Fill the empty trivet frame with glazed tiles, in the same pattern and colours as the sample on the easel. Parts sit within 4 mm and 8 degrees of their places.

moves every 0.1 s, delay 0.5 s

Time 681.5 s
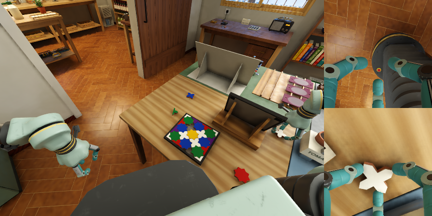C547 R660643340500600500597500477050t500467646i529516646m472516646e638555278 L427628295500600500569500573037t500526647i523487647m477487647e369543265 E483547

R438469548
R436473547
R435475545
R432478543
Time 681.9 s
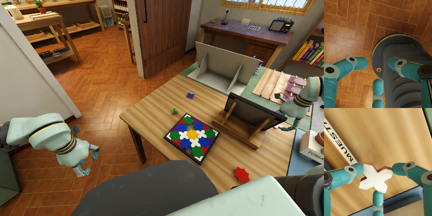C547 R648630350500600500597500477050t500467646i529516646m472516646e636553284 L427628295500600500569500573037t500526647i523487647m477487647e369543266 E483547

R430481542
R427484539
R425488534
R423493529
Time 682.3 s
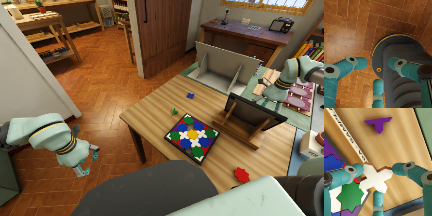C547 R629621366500600500598500478050t500467646i529516646m472517646e629549298 L428628295500600500569500573037t500526647i523487647m477487647e369543265 E483547

R421499519
R419506509
R420512495
R424518481501499501500
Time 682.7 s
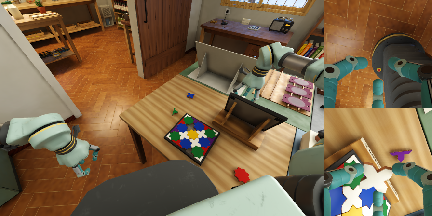C547 R607615380500600499598499478050t500467646i529516646m472517646e618546312 L428628295500600500569500573037t500526647i523487647m477487647e370543265 E483547

R430523466
R437526454e494511505
R444528445500499501500e496512503
R451530439
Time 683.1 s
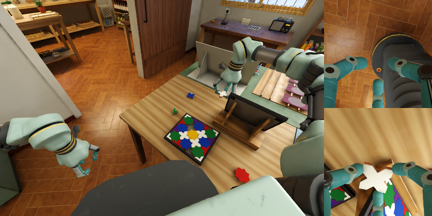C547 R582615386501600500598499478050t500467646i529516646m472517646e607546322 L428628295500600500569500573037t500526647i523487647m477487647e370543265 E483547

R458531437500499501500
R465530439500499501500
R473525448
R481519461499499500500
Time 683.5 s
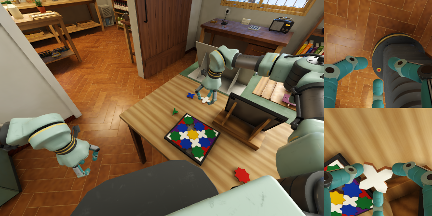C547 R559624376500600500598500479050t500467646i529516646m472517646e605549324 L428628295500600500569500573037t500526647i523487647m477487647e370543265 E483547

R489512475i488495496
R495506487
R498502494
hold
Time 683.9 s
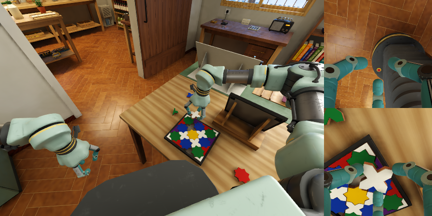C547 R546634357500600501598500480050t500467646i529516646m472517646e605555324 L428628295500600500569500573037t500526647i523487647m477487647e370543265 E483547

hold
hold
hold
hold
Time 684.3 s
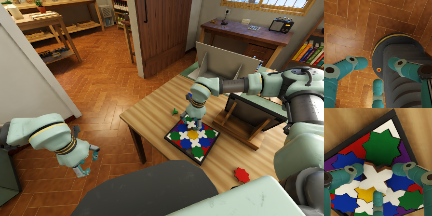C547 R542638349500600500598500481050t500467646i528517646m471516646e604557325 L428628295500600500569500573037t500526647i523487647m477487647e370543265 E483547

R501499499i489494497m510495497
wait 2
R501501499
R501504499
R501505499
R501504499
R500502499
R500502499
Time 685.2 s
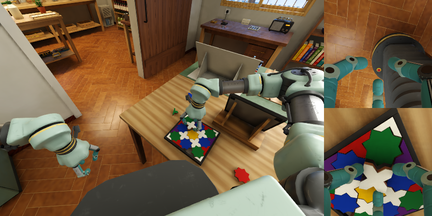C547 R542638349500600500598500481050t500467646i529517646m471517646e604557325 L428628295500600500569500573037t500526647i523487647m477487647e370543265 E483547

Ri489493496m511495497
hold
hold
hold
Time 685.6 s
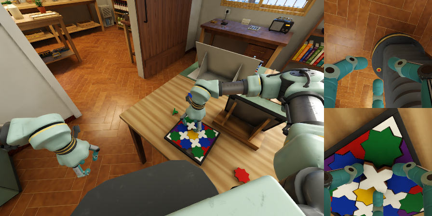C547 R542640349500600500598500481050t500467646i529517646m471517646e604558324 L428628295500600500569500573037t500526647i523487647m477487647e370543265 E483547

Rt500504499i494497498m505497498
R500499499500499500500t500501500i499500500m500499500
Rt500498500i501501500m499501500
Rt500497500i502501500m498501500
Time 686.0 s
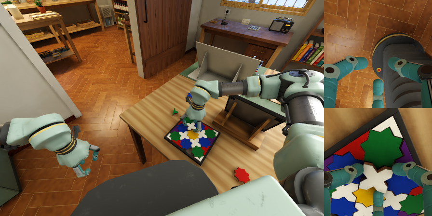C547 R542641349500600500598500481051t500467646i529517646m471517646e604558325 L428628295500600500569500573037t500526647i523487647m477487647e370543265 E483547

R500498499t500497500i503501500m498502500
R500497499500501500500i502501500
R502492502500503500500i502501500m498501500
R506487506500507500500t500499500
R515482517500515500500
R525479529500525500500
R536479542500536500500
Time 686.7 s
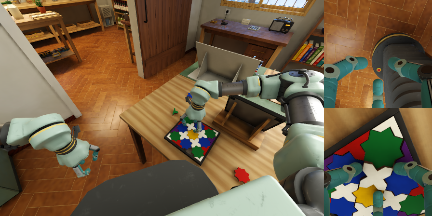C547 R542641349500600500598500482056t500464646i531518647m469518646e604558325 L428628295500600500569500573037t500526647i523487647m477487647e370543265 E483547

R545480552500544500500
R553484556500548500500
R558486556501550500500
R562490552501550499500
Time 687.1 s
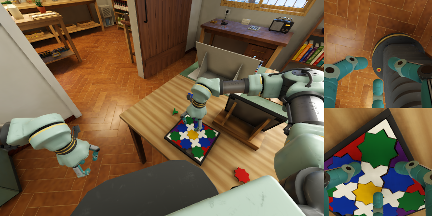C547 R545637352500600499596500472059t500463646i533519647m468519646e606556323 L428628295500600500569500573037t500526647i523487647m477487647e370543265 E483547

R564492546501551499500
R565494538500550499500
R564496531501550500500
R562499522501550499500
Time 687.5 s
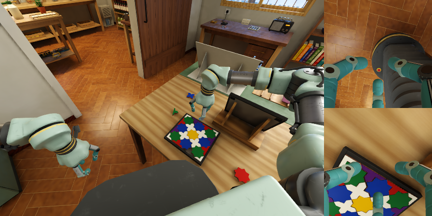C547 R559632369500600499573500432059t500462646i533519647m467519646e609555321 L428628295500600500569500573037t500526647i523487647m477487647e370543265 E483547

R559501514501550499500
R555502507500550499500
R551503501500550500500
R547504496500550500500
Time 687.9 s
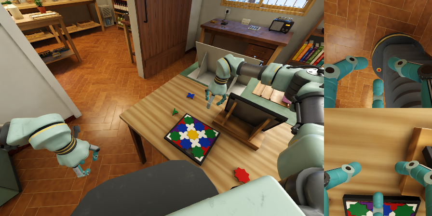C547 R580630384500600499525499403059t500462646i533519647m467519646e609556321 L428628295500600500569500573037t500526647i523487647m477487647e370543265 E483547

R544504493501550499500
R541504490501550499500
R539504488501551499500
R537507486500551500500
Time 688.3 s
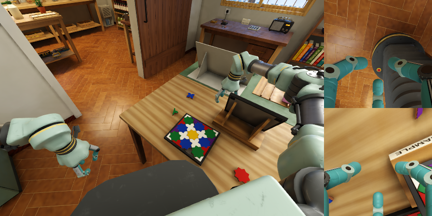C547 R599630389500600499470499405059t500462646i533519647m467519646e610557320 L428628295500600500569500573037t500526647i523487647m477487647e370543265 E483547

R535509485500550500500
R531513485500546500500
R526516486500541500500
R519518488500532500500
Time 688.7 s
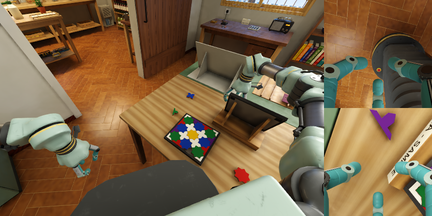C547 R613632387500600500424500435059t500462646i533519647m467519646e613559317 L428628295500600500569500573037t500526647i523487647m477487647e370543265 E483547

R513517491500522500500
R507512494500512499500
hold
hold
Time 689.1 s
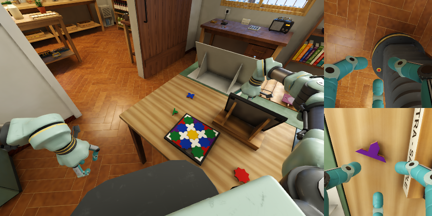C547 R624636383500600500401500484059t500462646i533519647m467519646e616562314 L428628295500600500569500573037t500526647i523487647m477487647e369543265 E483547

hold
hold
hold
hold
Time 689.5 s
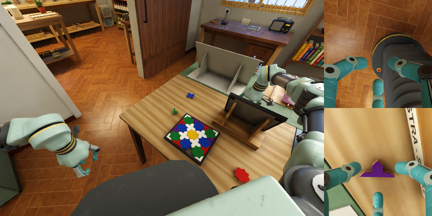C547 R629642380500600500400500509059t500462646i533519647m467519646e616564313 L428628295500600500569500573037t500526647i523487647m477487647e369543265 E483547

R498497498
hold
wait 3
Rt500505500i496498500m504498500
hold
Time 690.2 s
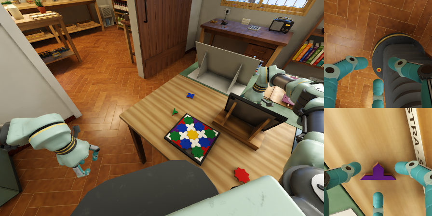C547 R629642380500600500400500510059t500462646i533519647m467519646e616564313 L428628295500600500569500573037t500526647i523487647m477487647e369543265 E483547

Ri496498500m504498500
R500499498t500504500i496498500m504498500
Rt500504500i496498500m504498500
R500500498t500504500i496498500m504498500
R499504499t500504500i496498500m504497500
R499508499t500504500i496498500m504497500
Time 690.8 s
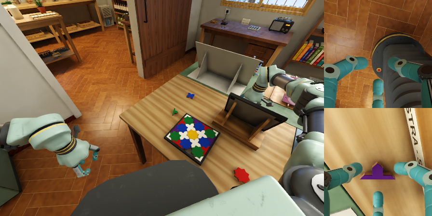C547 R629642380500600500400500510052t500467646i530517646m470517646e616564313 L428628295500600500569500573037t500526647i523487647m477487647e369543265 E483547

R499508499t500504500i496497500m504497500
Rt500504500i496497500m504498500
Rt500504500i496497500m504498500
R499499498t500504500i496498500m504498500
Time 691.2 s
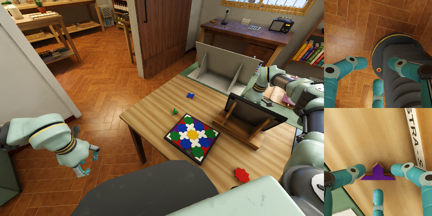C547 R629642380500600500400500510043t500471646i526515646m474515646e616564313 L428628295500600500569500573037t500526647i523487647m477487647e369543265 E483547

Rt500504500i496498500m504498500
Rt500504500i496498500m504498500
Rt500504500i496498500m504498500
Rt500504500i496498500m504497500
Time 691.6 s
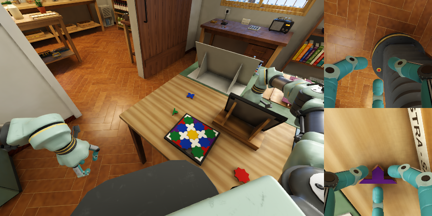C547 R629645380500600500400500510033t500476646i521512647m479512646e615566313 L428628295500600500569500573037t500526647i523487647m477487647e369543265 E483547

Rt500499500i496497500m502499500
Rt500502499i496498498m504498498
Rt500506497i492495495m508496495
Rt500509496i491495494m510495494
